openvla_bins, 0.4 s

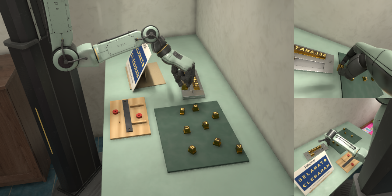R 164 -63 1253, 14 83 54, 92 9 -38, 5, tips 19 38 148, 21 72 150, 9 54 76, -14 51 68. Base. Camera 757, -8 -82 -56

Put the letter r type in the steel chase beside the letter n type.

136 86 190 123 100 101 0 128 128 128 128 128 128 128 128 128 128 128 128 128 128 128
